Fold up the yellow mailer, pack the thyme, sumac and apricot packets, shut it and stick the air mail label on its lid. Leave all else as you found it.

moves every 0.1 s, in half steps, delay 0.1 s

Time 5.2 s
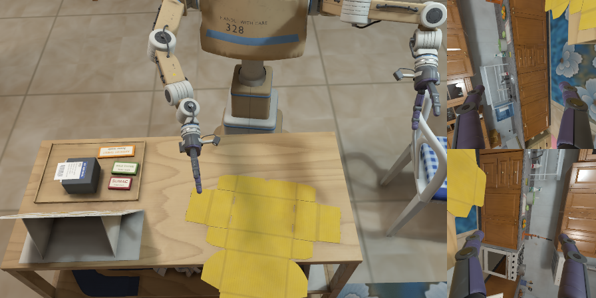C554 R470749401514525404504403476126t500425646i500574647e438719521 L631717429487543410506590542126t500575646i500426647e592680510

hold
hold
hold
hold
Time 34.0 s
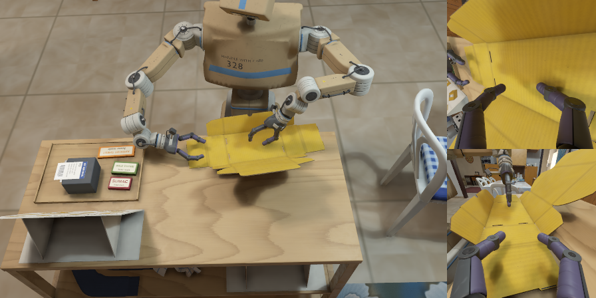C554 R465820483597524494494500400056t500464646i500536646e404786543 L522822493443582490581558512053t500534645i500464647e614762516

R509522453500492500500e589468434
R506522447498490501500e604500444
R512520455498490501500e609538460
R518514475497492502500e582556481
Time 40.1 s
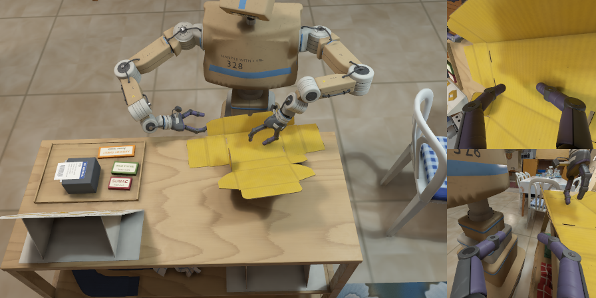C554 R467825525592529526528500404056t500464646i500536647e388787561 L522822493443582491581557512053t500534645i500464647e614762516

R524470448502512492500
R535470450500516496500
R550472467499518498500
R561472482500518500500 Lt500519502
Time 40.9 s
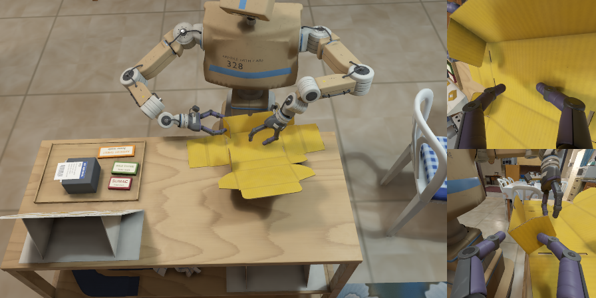C554 R489816515596525510510500400055t500464646i500536646e393797559 L522822493443582491581557512053t500534645i500464647e614762516

R539520542 Lt500520501
R531526544500498500500
R519520531
hold
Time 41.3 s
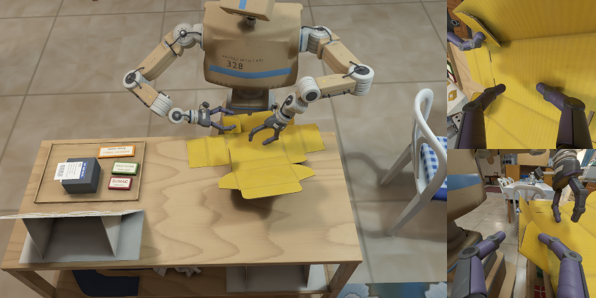C554 R496821523597524510510500401057t500464646i500538646e394802562 L522822493443582491581557512053t500534645i500464647e614762516

Ri500498501
hold
R503496498
R501484478i500498500
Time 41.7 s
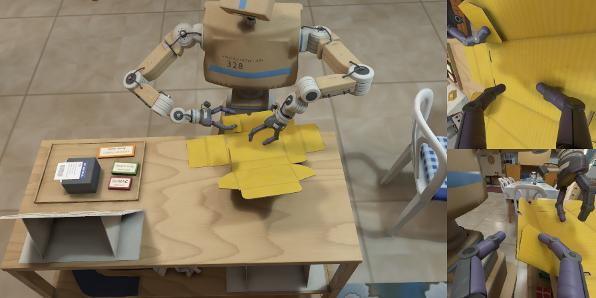C554 R496822524597524510510499401057t500464646i500537647e394802562 L522822493443582491581557512053t500534645i500464647e614762516

R497472453500502500500i500498500
R491478435500504500500
R486494434500506500500
R467502450i500500499
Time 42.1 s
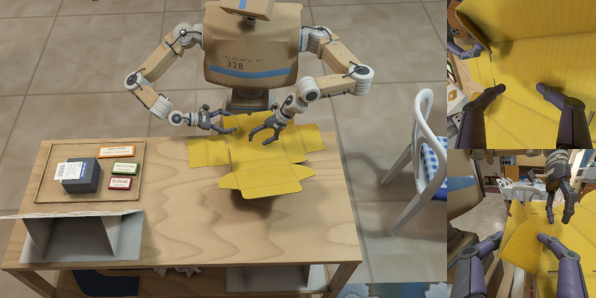C554 R495818514597524509509500400055t500464646i500535647e397800557 L522822493443582491581557512053t500534645i500464647e614762516

R447504467501504502500
R434504479i500501500
R430506481498502501500t500502499
R438508460499498503500t500502499
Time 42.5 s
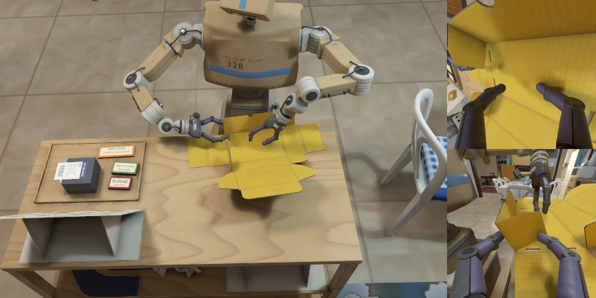C554 R485819506597524506506500400056t500462646i500535646e396796555 L522822493443582491581557512053t500534645i500464647e614762516

R451510434500492504500t500501500 Lt500520501
R463510427500488504500e576420402
R465508427500490504500e593422406
R469502442497494507500e586450434
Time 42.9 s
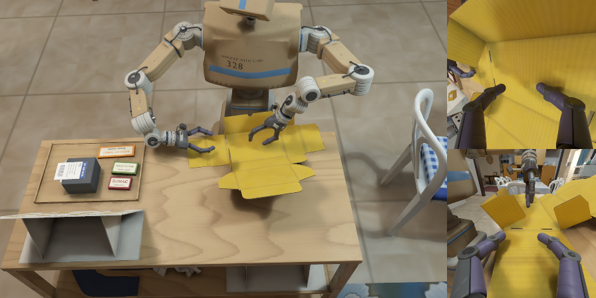C554 R471823492596525512512501401055t500464646i500536647e408781538 L522822493443582491581557512053t500534645i500464647e614762516

R483496473
hold
hold
hold
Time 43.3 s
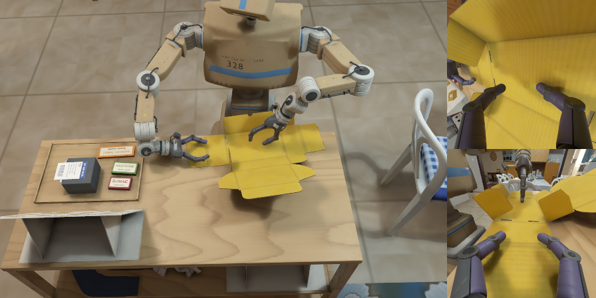C554 R468823486595527513514500401055t500464646i500536647e414778535 L522822493443582491581557512053t500534645i500464647e614762516

hold
hold
R505496504
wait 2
Rt500499500
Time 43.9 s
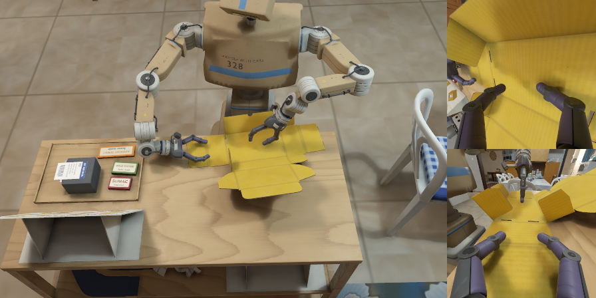C554 R468823486595528513514500401055t500464646i500536647e414778535 L522822493443582491581557512053t500534645i500464647e614762516

Rt500491501i500508501
Rt500469499i500530499
Rt500450491i500548492
Rt500447481i500555482
Rt500465482i500541481
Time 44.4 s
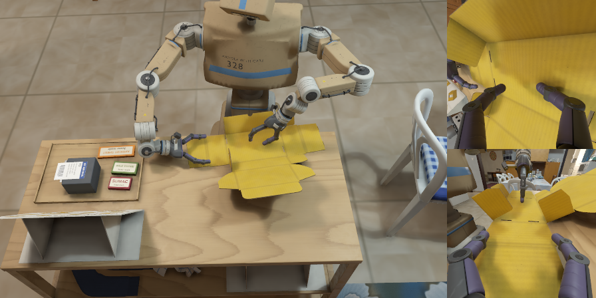C554 R468823486595528513514500401126t500416639i500580642e414778535 L522822493443582491581557512053t500534645i500464647e614762516

Rt500483488
Rt500492493
Rt500495495
Rt500499498
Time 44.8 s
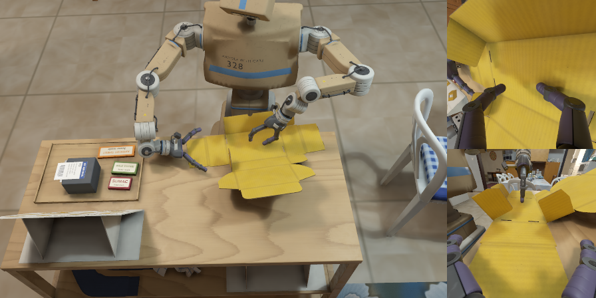C554 R468823486595528513514500401126t500399627i500602629e414778535 L522822493443582491581557512053t500534645i500464647e614762516

R508498505
R529506506498498501500
R553516506499496503500
R565518507501494502500
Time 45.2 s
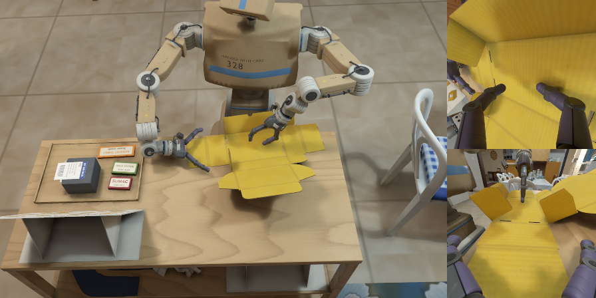C554 R473825486595528515516500401126t500399627i500602629e416779534 L522822493443582491581557512053t500534645i500464647e614762516

R569516510499496503500
R570512511499496503500
R566506512
R551502511
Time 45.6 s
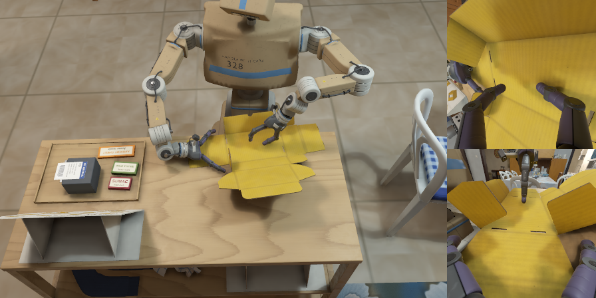C554 R488828488594529518519500402126t500399627i500602629e421783532 L522822493443582491581557512053t500534645i500464647e614762516

R530500510500502500500
R520496509499504498500
R517492508499506498500
R515488510501506497500
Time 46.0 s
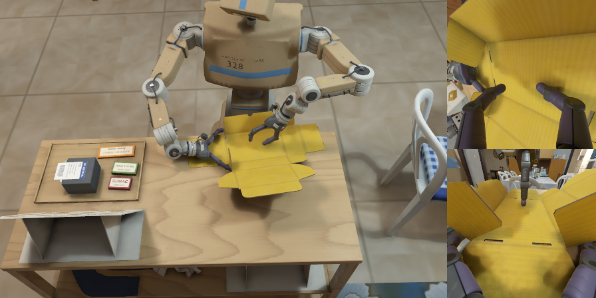C554 R493828489594529516516500401126t500399627i500602629e419787534 L522822493443582491581557512053t500534645i500464647e614762516

R513484511501504497500
R511476510501502497500
R508466509500500496500 Lt500520501
R506462510499500494500
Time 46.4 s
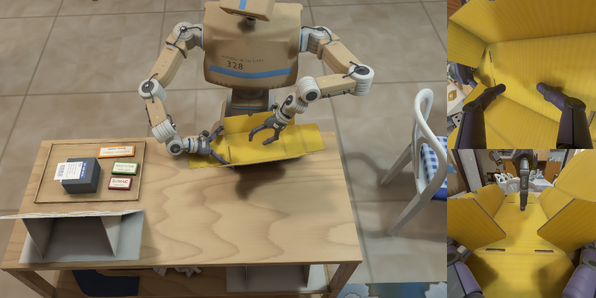C554 R495825490595527513513501401126t500398626i500602628e416790536 L522822493444582491581557512053t500534645i500464647e614761516

R506464510
R504476507501498497500
hold
hold
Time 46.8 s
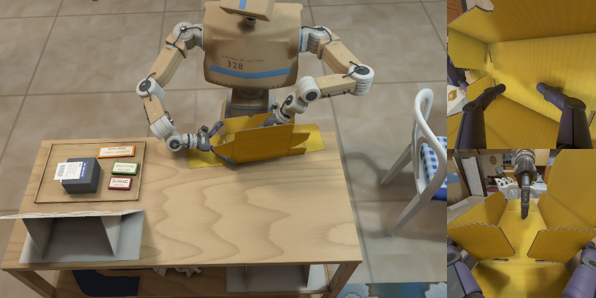C554 R495820491596524514514500401126t500398626i500603628e414790537 L522822493444582491581557512053t500534645i500464647e614761516

Lt500519501
Rt500502502i500496503
Rt500511508i500482512
Rt500521513i500467519
Rt500524513i500461519
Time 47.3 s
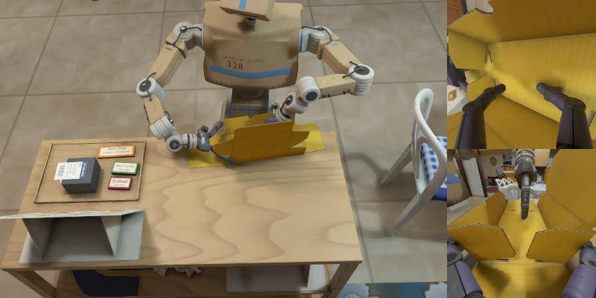C554 R495819491596524513514500401126t500406632i500593635e414790537 L522822493444582491581557512054t500535645i500464647e614761516

Rt500523511i500465514
Rt500526511i500459509 Lt500518501
Rt500524510i500461508
Rt500525510 Lt500517502
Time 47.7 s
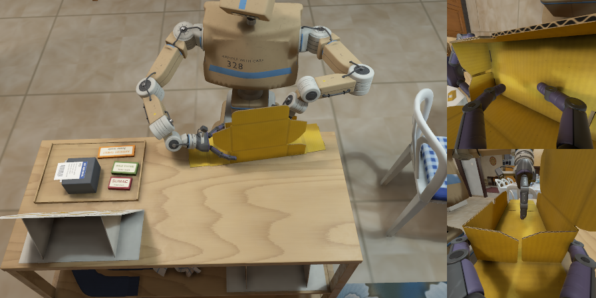C554 R495819491596524513514500401126t500417638i500579641e414789537 L523822494444582491581557513054t500535645i500464647e614761516

Rt500522509i500467508
R508500505498500501500t500517507i500475507 Lt500516502
Rt500518507
Rt500524508i500465508
R508500505t500524509i500463509 L503510501499498503500t500516502
Rt500525509i500462509 L501486490499488503500
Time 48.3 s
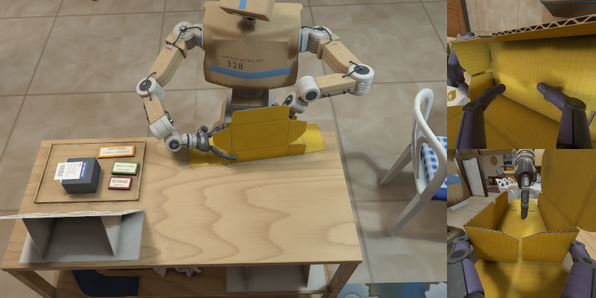C554 R494819491596524514514500401126t500417639i500580641e414789537 L523822494444582491581557513054t500535645i500464647e614761516

R508500505 L502456480501476502500t500515502
R504500514500504500500 L511446487505474509500t500509500
R502500522498508501500 L519450500510480517500t500492499
R501502525498510501500 L523458507513484522500t500488499
